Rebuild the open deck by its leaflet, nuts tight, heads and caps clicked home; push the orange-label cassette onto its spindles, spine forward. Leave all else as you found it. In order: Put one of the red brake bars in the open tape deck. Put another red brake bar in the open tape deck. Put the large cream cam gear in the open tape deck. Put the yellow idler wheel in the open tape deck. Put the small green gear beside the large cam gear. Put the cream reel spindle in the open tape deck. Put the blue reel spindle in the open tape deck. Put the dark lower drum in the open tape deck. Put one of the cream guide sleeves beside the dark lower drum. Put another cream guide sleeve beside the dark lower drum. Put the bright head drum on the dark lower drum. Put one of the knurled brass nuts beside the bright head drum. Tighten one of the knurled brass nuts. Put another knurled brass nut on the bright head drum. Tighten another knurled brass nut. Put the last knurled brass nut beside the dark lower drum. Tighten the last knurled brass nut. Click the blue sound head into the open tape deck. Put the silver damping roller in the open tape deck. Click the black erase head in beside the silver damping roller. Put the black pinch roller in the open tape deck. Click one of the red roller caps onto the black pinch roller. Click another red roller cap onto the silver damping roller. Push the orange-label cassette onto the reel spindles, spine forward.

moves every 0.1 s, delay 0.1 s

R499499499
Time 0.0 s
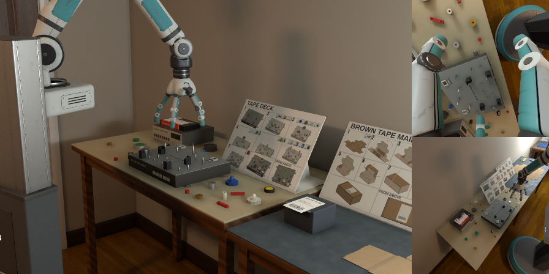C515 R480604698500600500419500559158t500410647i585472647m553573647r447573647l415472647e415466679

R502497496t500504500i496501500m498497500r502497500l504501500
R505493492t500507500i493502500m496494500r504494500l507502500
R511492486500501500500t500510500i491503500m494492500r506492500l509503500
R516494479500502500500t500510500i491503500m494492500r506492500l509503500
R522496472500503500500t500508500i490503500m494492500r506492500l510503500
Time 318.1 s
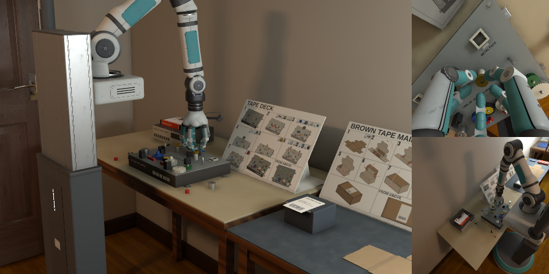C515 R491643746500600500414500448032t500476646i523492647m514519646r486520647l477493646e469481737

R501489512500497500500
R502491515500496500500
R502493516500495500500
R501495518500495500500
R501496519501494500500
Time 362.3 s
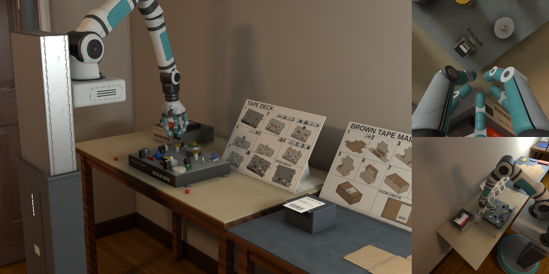C515 R466644804508599508447498584032t500476647i522493646m514520646r486520646l477493647e435490762

R484499529506510495500
R485499527505509495500
R487500524504508496500
R490501519503506497500
R493502513502503498500
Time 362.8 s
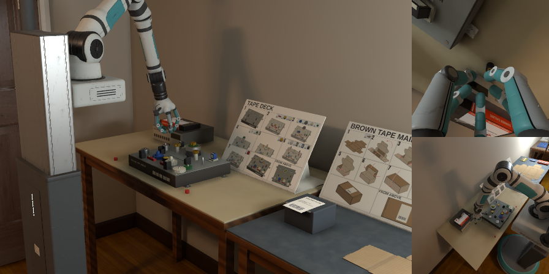C515 R458644820519597514462494592032t500476647i522493646m514520646r486520646l477493647e426493769

R496501505
hold
hold
R500509499500501500500
R500519499
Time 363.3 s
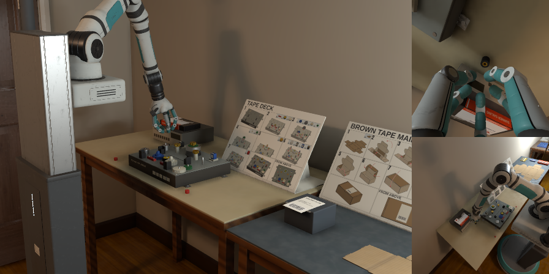C515 R456645824521597515464494593032t500476647i522493646m514520646r486520646l477493647e424494771

R500527499
R500529499
R499527498
R500522499
R500517499
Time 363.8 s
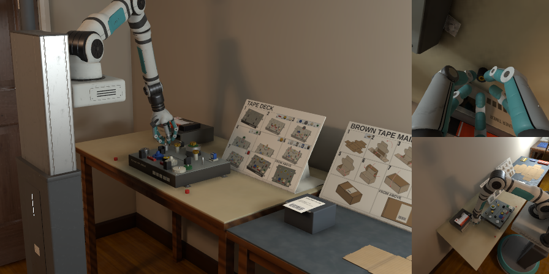C515 R456659824521597514465494594032t500476647i522493646m514520646r486520646l477493647e426505777

R500512499
hold
hold
R500499499
hold
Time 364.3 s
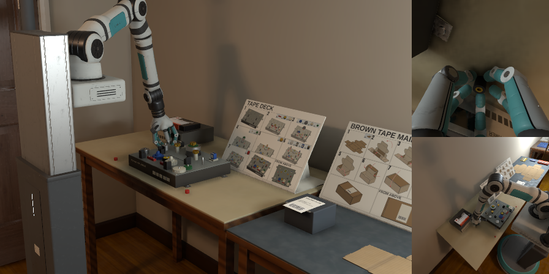C515 R456665824521597514465494594032t500476647i522493646m514520646r486520646l477493647e427510779

Rt500502500i499500500m500499500r501499500l502501500
Rt500505500i496501500m498496500r503496500l505502500
Rt500505500l505502500
Rt500505500i496501500m497497500r503496500l506502500
Rt500505500i496501500m497496500r503496500l506502499
Rt500505500i496501500r503496500l506502499
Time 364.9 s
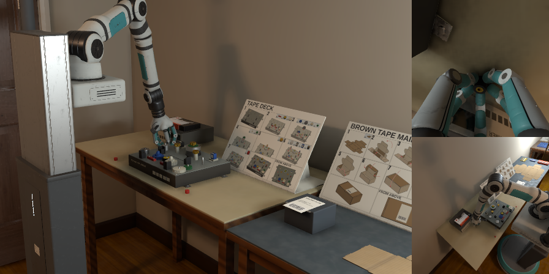C515 R456665825521597514465494594022t500482647i519494647m512516646r489516647l483495647e427510779

Rt500506500i500499500m497496500r503496500l501500499
Rt500502499i497501499m499498499r501498499l504501498
Rt500505497i492502496m496494496r504494496l509502496
Rt500508494i488504493m493491493r507490493l513504493
R500498498t500510494i487504493m492490493r507489493l514504492
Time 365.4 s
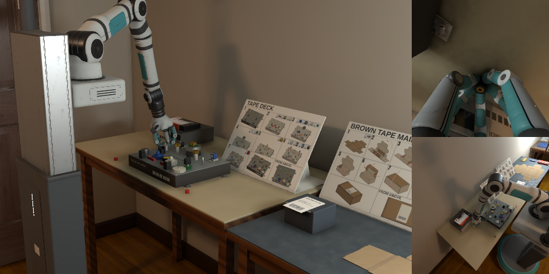C515 R456665824521597514465494594017t500484647i517495647m510514647r491513647l485496647e427510779

R500491498t500509495
R500481498r507491494l513503493
R499472498
R499467498
R500468496
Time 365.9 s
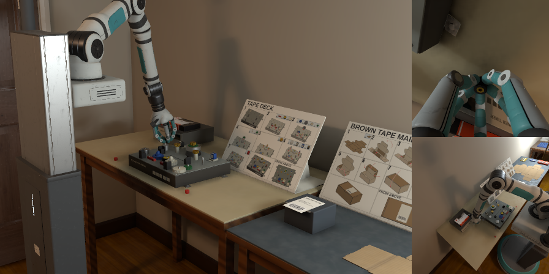C515 R456656824522597515465494594016t500485646i517495646m510514646r491513646l485496647e426504776

R501472495
R501476492500502500500
R501478489500505500500
R502481486500508500500
R503484483500511500500
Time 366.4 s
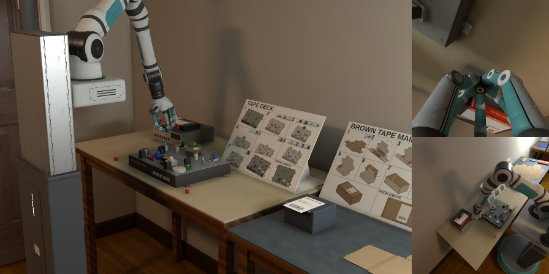C515 R457642821522597514470494595016t500485646i517495646m510514646r491513646l485496647e424492770

R504487479500514500500i488502494l513502494
R505490477500515500500
R505494472500517500500
R506496467500521500500
R508497461500526500500
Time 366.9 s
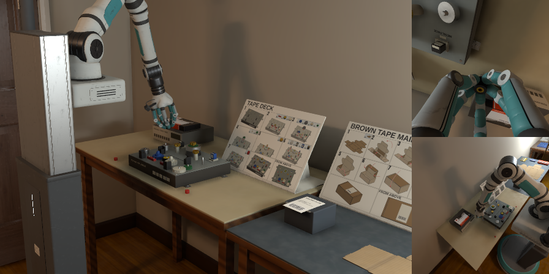C515 R459637808525597507499493600016t500484646i517495646m510513646r491513646l485496647e424485764

R509499455500530500500
R510500453500532500500
R510499454500533500500
R511499456499533500500
R512499457499532500500
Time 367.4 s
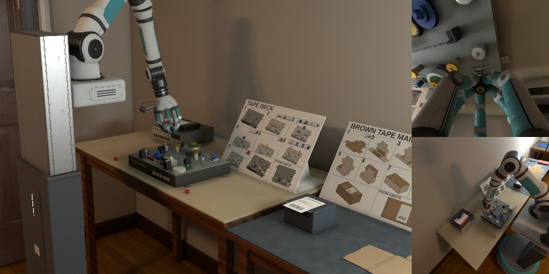C515 R465636783524597492555493583016t500484646i517495646m510513646r491513646l485496647e428481757

R515499458500532500500
R518499459500533500500m493491494r508491494l513501493
R521500461500533500500
R523500462499531500500
R527499462499531500500
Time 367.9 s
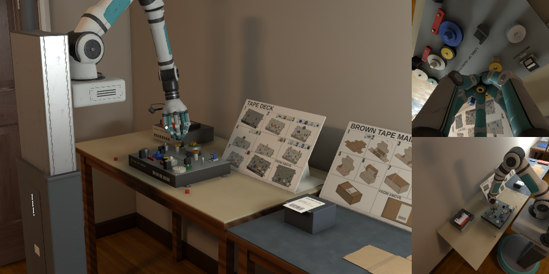C515 R474637761515597479593494536016t500484647i517495646m510513646r491513646l485495647e438481749

R529499461500532500500
R530499461500532500500
R529500462500530500500
R526501466500525500500
R523503471499521499500
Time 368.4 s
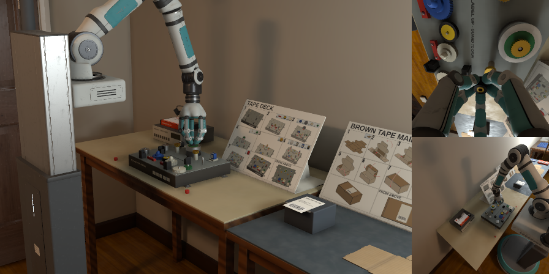C515 R490637741500597475597494478016t500484647i517495646m510513646r491513646l485495647e451483736

R518506476499516499500
R514508481500510500500
R509510488500505500500
R505511493
R502507497
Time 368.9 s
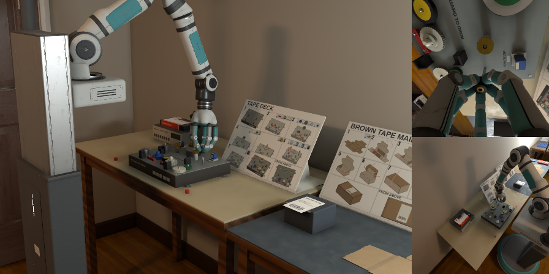C515 R498641730494597475590494457016t500484647i517495646m510513646r491513646l485495647e459489729

hold
R499499499
hold
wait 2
R499499500
hold
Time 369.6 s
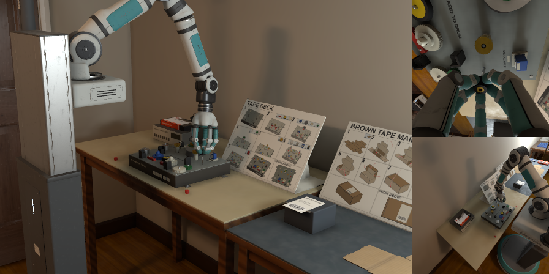C515 R498643730494597475590494457016t500484647i517495646m510513646r491513646l485495647e461490729

hold
Ri487502493r507492494
hold
hold
R499500499502500499500
R498501498505500499500
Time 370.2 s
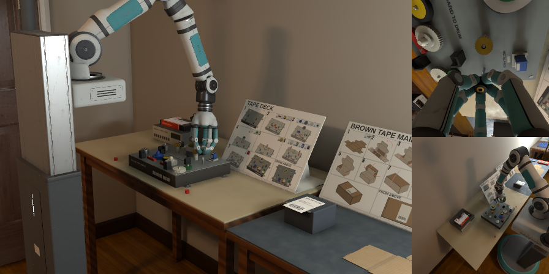C515 R498643730494597475590494457016t500484647i517494646m510513646r491513646l485495647e461490729

R499502497506500499500
R500503498
R500505499
R499505500
R499505500
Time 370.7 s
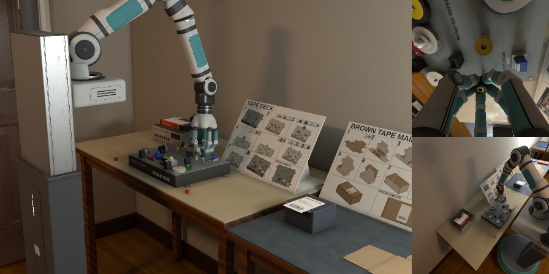C515 R498645730496598481590495457016t500484647i517494646m510513646r491513646l485495647e461490727

R499505499
R499505499
R500504499
R500505500
R499505500
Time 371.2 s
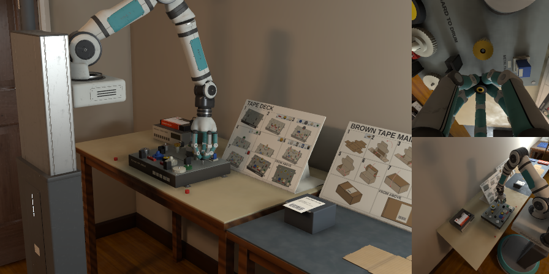C515 R498648730496598481590496457016t500484647i517494646m510513646r491513646l485495647e463492728

R499505499
R499505499
R499505499
R500504500
R500505500
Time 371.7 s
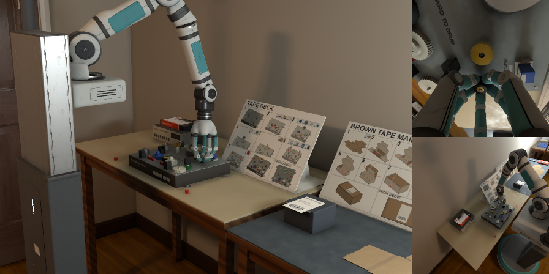C515 R498651730496598481590495457016t500484647i517494646m510513646r491513646l485495647e465495728

R499505499
hold
Rt501509495r506492495
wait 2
Rt500505498i493502497m496495497r503496497l508501496
Rt500501500i499500500m500499500r501500500l501500500
Rt500499500i501500500m500501500r500501500l499500500
Rm500501500
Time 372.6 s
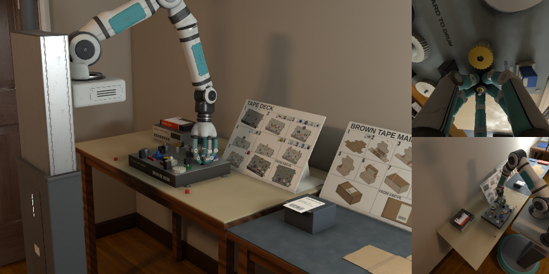C515 R498653730496598481590495457019t500483647i518494647m511514647r490514647l484495647e465496729

Rt500499499i501500499m500501499r500501499
Rt500499500i501499500m501501500r499501500l499499500
Rt500496500i504498500m503503500r498503500l496498500
Ri504498500m503503500r498503500l496498499
Ri504498500m501502500l498499500
Ri503499500m499500500r499501500l499500500
R500496500i503499501m499499500
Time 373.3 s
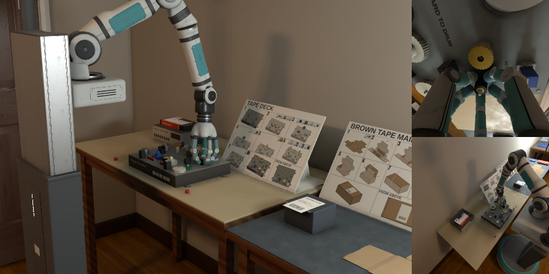C515 R498653730496598481590495457026t500479647i522493646m513517646r488517646l480494647e465497729

R500488500
R499482499i500500501l499499500
R498480497i498501500m500501500
R498482494i497501500
R497484492501500500500
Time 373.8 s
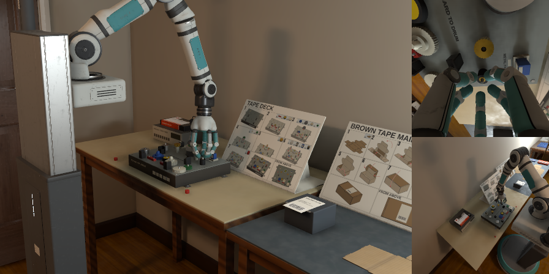C515 R498645729496598481590495457026t500479647i523492647m513517646r488517646l479493647e462491727

R496487489
R496490486502500500500
R494494482502500499500
R493497477502500499500
R491499471504500499500
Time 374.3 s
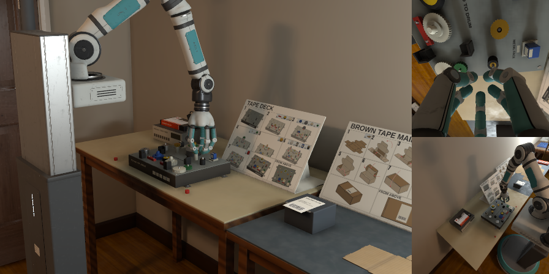C515 R496640722497599484590496457026t500479647i521493647m513518646r488517646l479493647e459485722

R488499463505500499500
R486499458505500499500
R487499457506500499500
R488500460505500499500
R489500466504500499500
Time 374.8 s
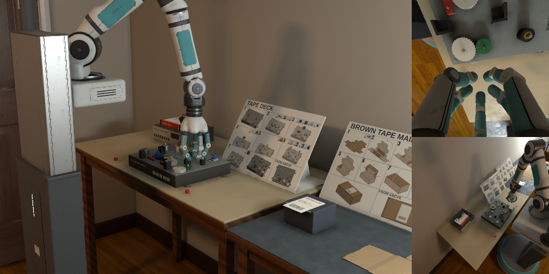C515 R490640701499600494590499456026t500479647i521493647m513518646r488517646l479493647e458481706

R491500473503500499500
R492501478502500499500
R494503482502500500500
R495506485
R496510488501500500500
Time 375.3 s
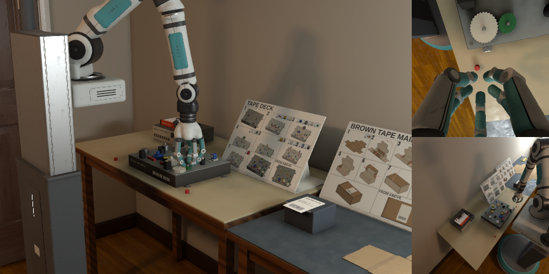C515 R485642688500600500590500456026t500479647i521493647m513518646r488517646l479493647e457481693

R497513493
R498510496
R498505499
R499500500
R499499500
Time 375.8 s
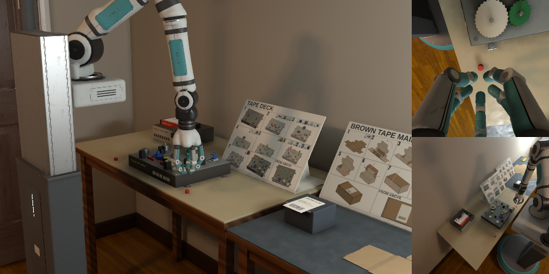C515 R485647685500600501590501456026t500479647i521493647m513518646r488517646l479493647e460485690

hold
R499504500
R499513500
R499522500
R500527500
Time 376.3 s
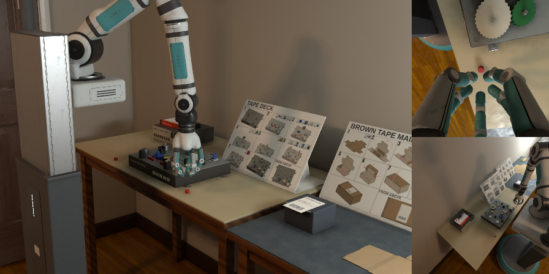C515 R484651685500600500590501456026t500479647i521493647m513518646r488517646l479493647e462487689

R499529500
R499526500
R499521500
R499515500
R499509500
